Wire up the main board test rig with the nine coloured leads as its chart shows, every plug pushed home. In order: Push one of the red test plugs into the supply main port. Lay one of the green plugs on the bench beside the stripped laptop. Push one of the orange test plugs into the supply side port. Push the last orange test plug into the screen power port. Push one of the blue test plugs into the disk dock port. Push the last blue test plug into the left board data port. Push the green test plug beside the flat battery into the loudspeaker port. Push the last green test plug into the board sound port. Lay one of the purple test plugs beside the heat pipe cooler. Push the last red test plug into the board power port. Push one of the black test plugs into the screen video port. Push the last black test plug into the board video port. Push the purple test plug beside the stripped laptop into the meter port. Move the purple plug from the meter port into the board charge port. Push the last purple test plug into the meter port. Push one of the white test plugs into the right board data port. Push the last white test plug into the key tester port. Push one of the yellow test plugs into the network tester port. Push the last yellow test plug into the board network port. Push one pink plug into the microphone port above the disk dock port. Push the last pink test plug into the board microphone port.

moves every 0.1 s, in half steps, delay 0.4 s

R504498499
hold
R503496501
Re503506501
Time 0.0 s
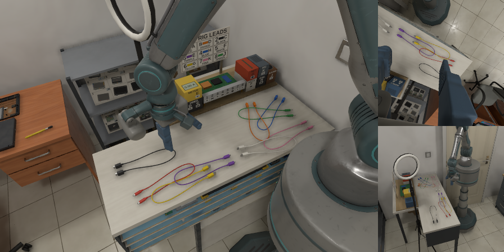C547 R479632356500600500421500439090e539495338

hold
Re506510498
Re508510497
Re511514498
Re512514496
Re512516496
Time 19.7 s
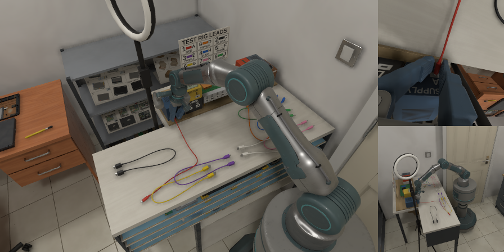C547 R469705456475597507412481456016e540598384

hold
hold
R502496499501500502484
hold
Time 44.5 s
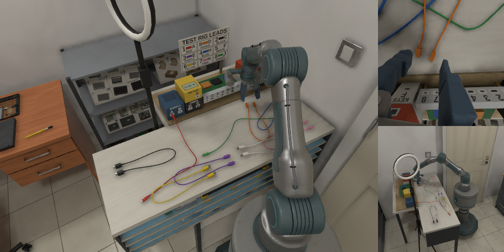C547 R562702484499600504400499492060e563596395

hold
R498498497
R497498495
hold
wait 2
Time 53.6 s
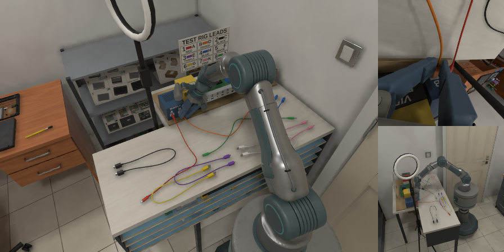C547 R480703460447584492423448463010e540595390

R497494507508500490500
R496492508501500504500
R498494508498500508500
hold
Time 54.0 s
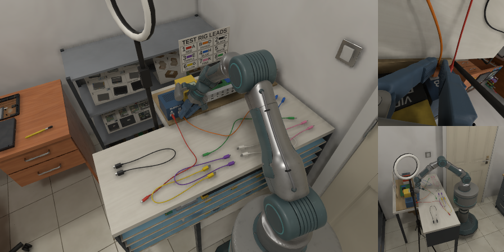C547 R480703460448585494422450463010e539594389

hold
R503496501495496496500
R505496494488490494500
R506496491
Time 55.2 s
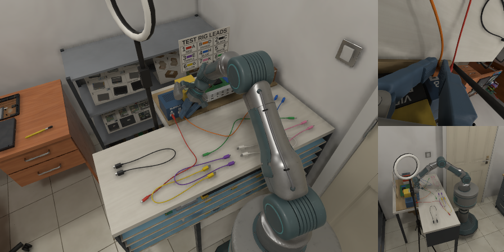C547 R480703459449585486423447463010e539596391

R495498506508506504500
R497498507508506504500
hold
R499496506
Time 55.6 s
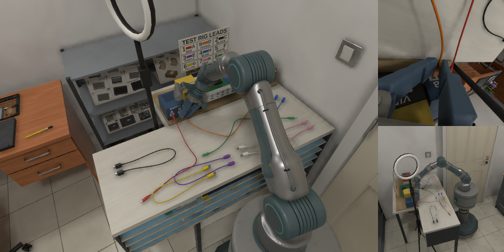C547 R480703460447584490424448461010e540595391

hold
hold
R499496506502502506500
R497496507501502512500
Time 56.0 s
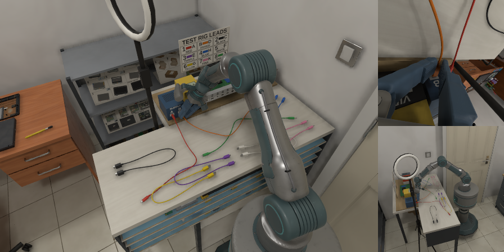C547 R479703460445583493424447461010e540595390

R498496508506502498500
R500496507510502483500
R498496508508502490500
R498494508501500504500
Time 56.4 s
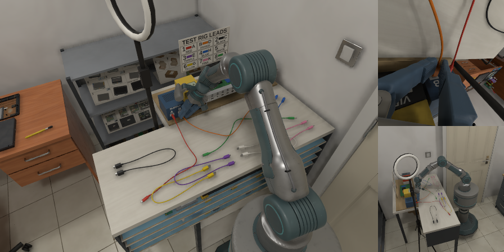C547 R479703460442581493426444462010e541595391

R500494507498500508500
hold
hold
hold
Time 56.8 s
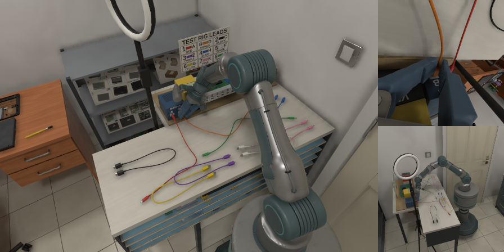C547 R479703461446584496424449460010e539594389

R498496508
R498496511
R496496512
hold
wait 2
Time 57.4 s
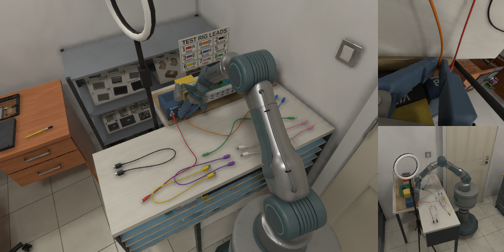C547 R479703461445583495424448461010e540595390

R501496502
R503496498
hold
hold
hold
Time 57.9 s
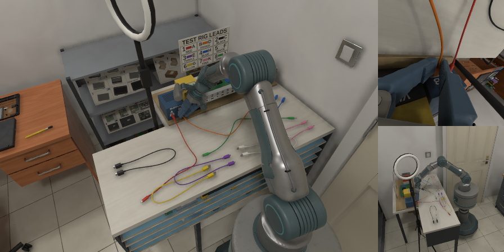C547 R479703461445583495424448461010e540595390

R503496498500500500540
hold
R502496499
hold
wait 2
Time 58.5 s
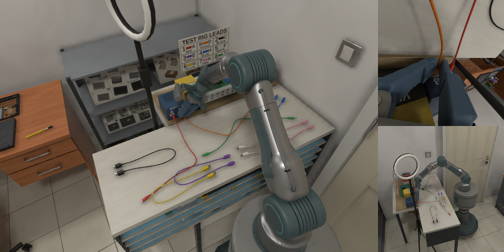C547 R479703461445583496425448460011e540594390

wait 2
R502496499
R506488498
R513476498
R520464498
R529460492
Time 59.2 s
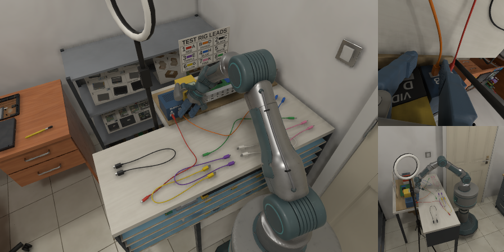C547 R479703462445583496424448460050e540594390

R540460463
R545468435
R530478445
R511492478500500500500
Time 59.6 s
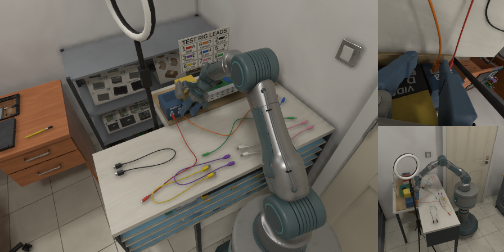C547 R482698462445583496424448460050e543591387

R501500497
hold
R507496500499502498510
R535494512501514494500
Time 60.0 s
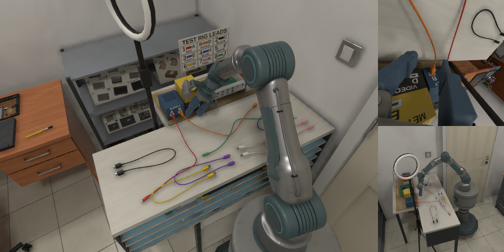C547 R489692452444583497424448460050e547583380

R567492527503526486500
R594490537502536482500
R608490544500542478500
R615490547499544477500
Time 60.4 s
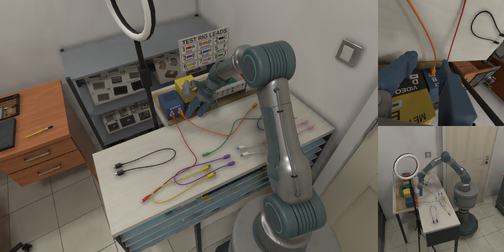C547 R491693453445584497423448462059e548583379

R615490547497546475500
R615496547496546476500
R614502545492546478500
R614514543491546480500
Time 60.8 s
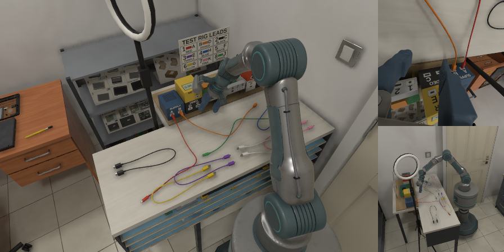C547 R511691462458590510410459485060e554580377

R614524543490546478500
R612530542488546479500
R609530539486546480500
R603528536486544483500
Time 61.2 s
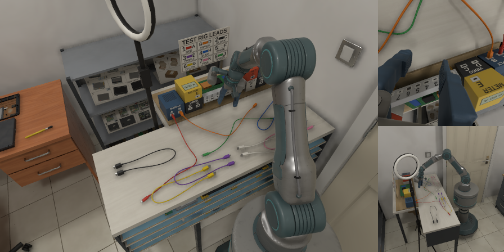C547 R535691472477596516405474518060e559582380

R592526531488538486500
R573522525490530490500
R556514517492524491500
R528506510
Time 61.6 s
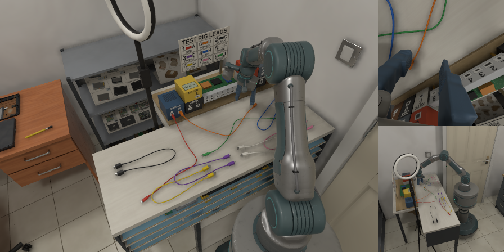C547 R559698481495599511414490550060e564591390

R508500502499504498500
hold
hold
hold
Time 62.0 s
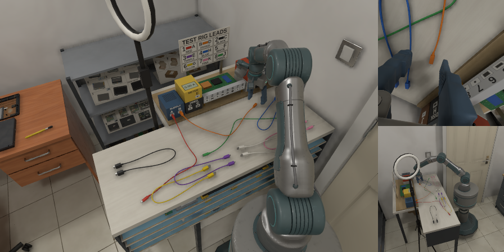C547 R573702486503600503426500567060e568598397

hold
R498498497
hold
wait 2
R498512489502496496460
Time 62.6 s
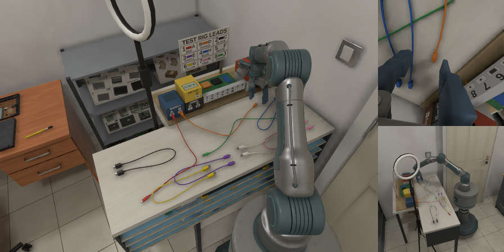C547 R573702487503600503426500568060e568598397

R495528482504494495460
R492532481504494495460
R495526486503496498463
R497524492502496499500
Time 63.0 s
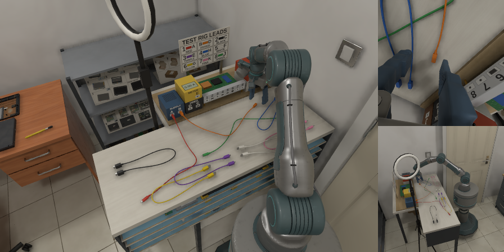C547 R573704486504600504426500567060e567598397

R499524496
R499520496
R499514496
R499506498505500504500
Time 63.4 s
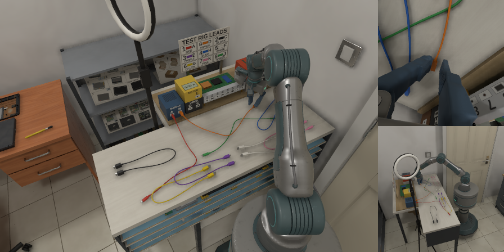C547 R572710483506600506423501564020e566598397

R501502497510500510500
R503502493512500514500
R506502491512500514500
R508504490508500512500
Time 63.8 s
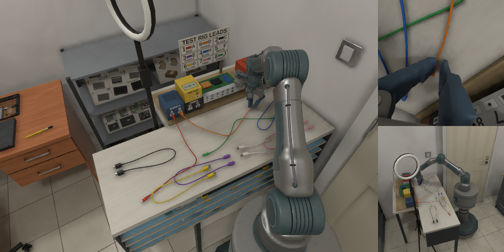C547 R572713483505600507423500564011e567599397

R509506489508500512500
R505508489512500518500
R502510492519500524500
R503512493
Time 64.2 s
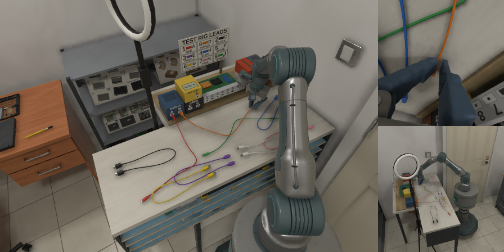C547 R574713482497599515423488563010e570595394

R506512491503500505497
R506512491
hold
R506512491499500498496
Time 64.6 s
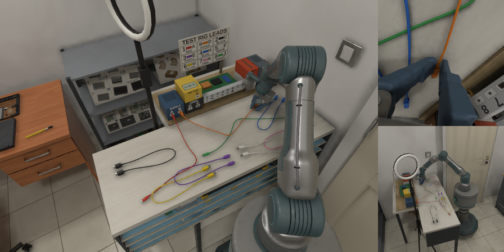C547 R575714481484596524426472561012e574593391

R506512491499500498509
R506512491498500497490
R504512492498500497500
R504512492499500498509
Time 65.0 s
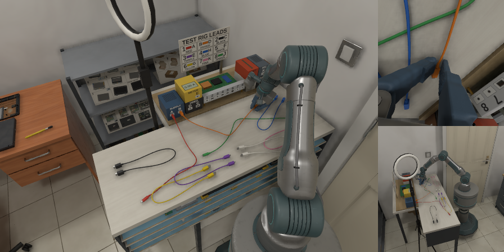C547 R575714481483595525426471561011e575593391

hold
R504512492498498497490
R504512492498498497509
R504512492498500497490
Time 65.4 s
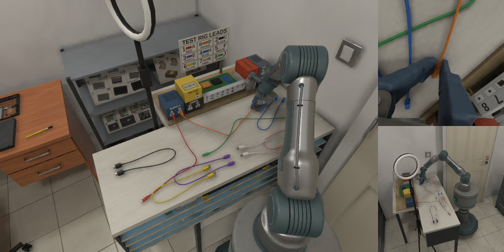C547 R575714481483595525427471562011e575593391

R504512492498500497494
R504512492499498498494
R504512492499498498494
R504510492
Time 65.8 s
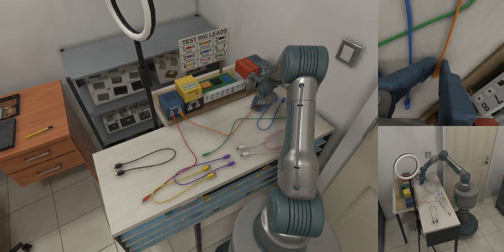C547 R575714481483595525427471562012e575593391

R504502492498500497500
R504492492
R503472493
R498454497
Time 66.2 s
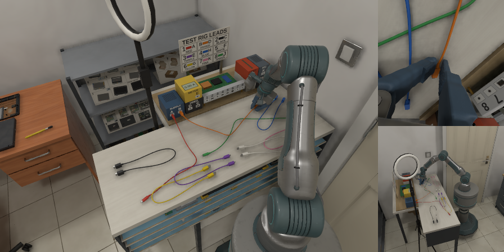C547 R575714481483595525427471561011e575593391

R496452498
R497462499
R499478498
hold
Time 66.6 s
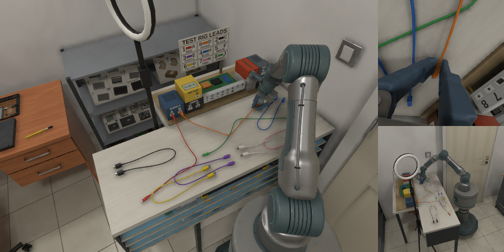C547 R576711481484596524426472562011e575591390

hold
R499496498
hold
hold
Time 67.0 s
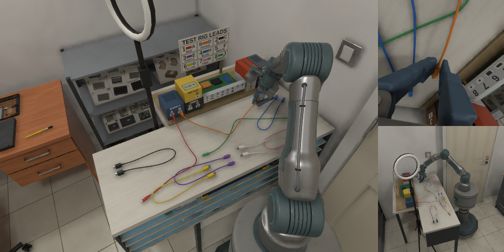C547 R576705480484596524426473562011e574588387

R478484489500490500500
R454470478500480500500
R430456468502470499500
R417452465500462500500
R410452460498458501500
R406460458498456501500
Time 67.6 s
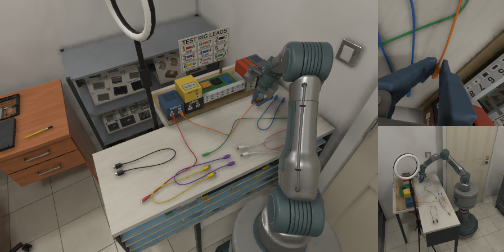C547 R571702479483596523422472556011e572586385

R403470455498454501500
R401480452498454501500
R401490452500454500500
R401496452504454502500
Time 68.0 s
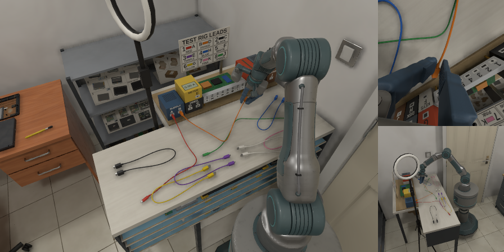C547 R552693471477596517409473531011e565580378

R400496457511456505500
R399494463521462510500
R403494475530470518500
R409498487530478526500
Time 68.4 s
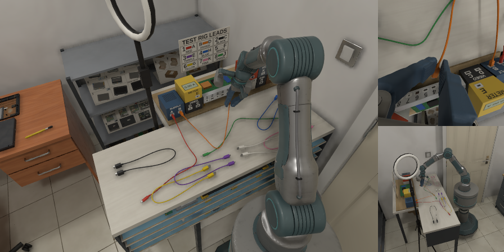C547 R532690461473596510404473498011e558577374

R418522493501472519500
R425546493471464508500
R437560511461466500500
R452556526469474497500
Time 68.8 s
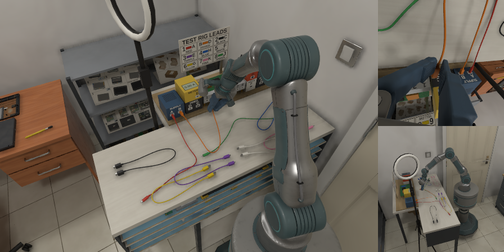C547 R511690456459589519411466471011e553574369

R468540532484486499500
R480526528
R491510516
hold
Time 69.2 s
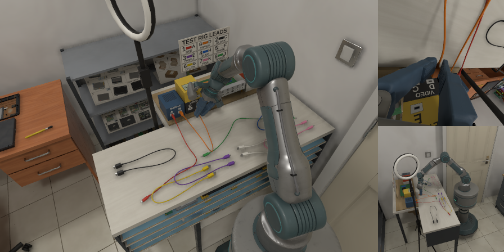C547 R497701458457590490420457459011e546590387

hold
hold
hold
hold
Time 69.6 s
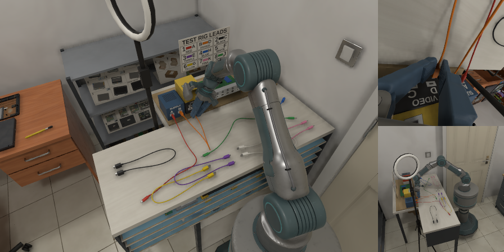C547 R494705462457589487420456459011e544595392

R502498499
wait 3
R499496503
R496494508
R495496511498502501500
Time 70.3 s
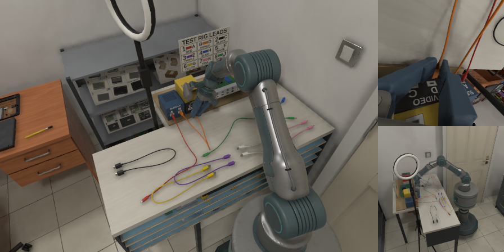C547 R495705462457589488420456459011e544595392

R494498512
R494498509503502501500
R493496507506502501500
R495496506507502503500
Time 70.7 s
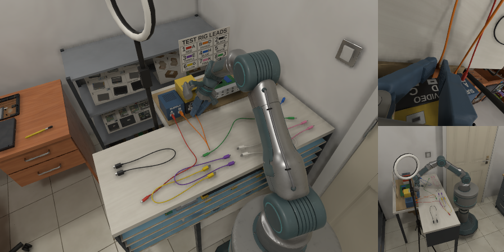C547 R494704464457589487420456459011e544597393

R496496508508504504500
hold
hold
R497494507500500507500
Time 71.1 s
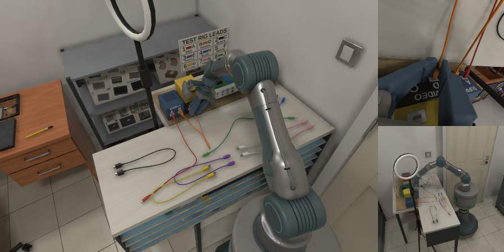C547 R493705465456589490420456459011e543597393

R497494507501502512500
R497496507506502498500
R500496507513502484500
R497496507508500490500
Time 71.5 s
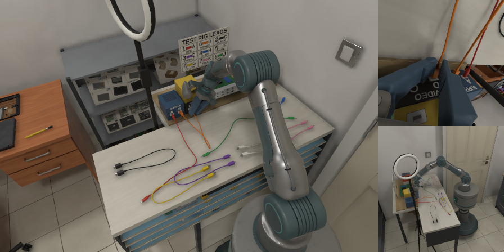C547 R493705466454589492420455460011e543597393

R497494507502500506500
hold
hold
hold
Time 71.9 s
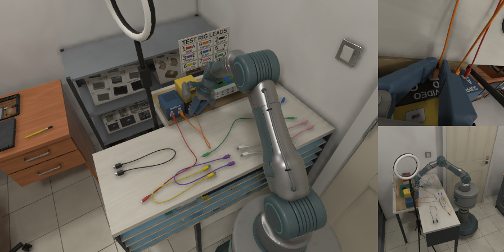C547 R492705466457590495418459459011e543596392

hold
hold
R497496507
R497496509
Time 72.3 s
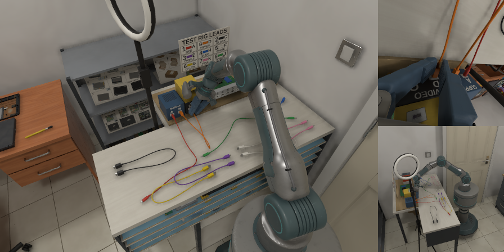C547 R492705466454589494420456459011e544596392

R496496512
R496496512
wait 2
R497498507498500501500
R498498504
R500498500
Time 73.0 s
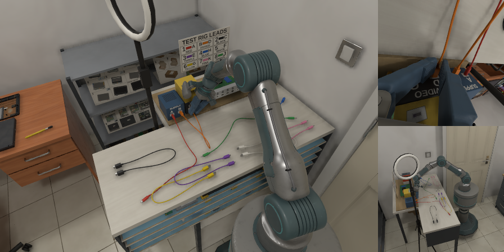C547 R492705467454589496420456459011e543596392

R501498497
R502498496
hold
hold
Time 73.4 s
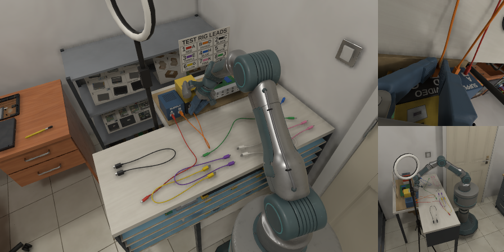C547 R492704467454588495420456459011e544596392

R501498497499500498540
hold
hold
R502498499
hold
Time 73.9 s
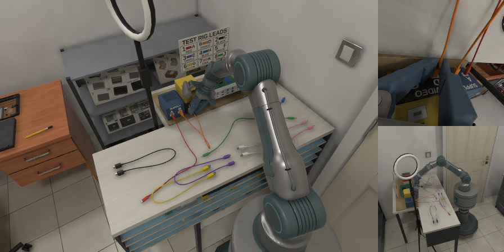C547 R492704467453588495420456459011e544596392

hold
hold
hold
R503492498
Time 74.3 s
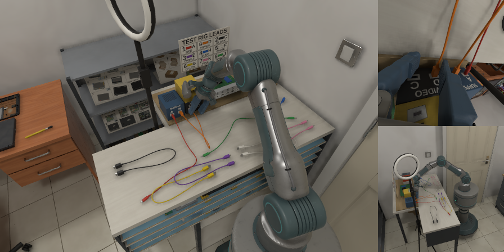C547 R492704467454589495420456459051e544596392

R506482498
R513470498
R519458499
R530456480
R542460444
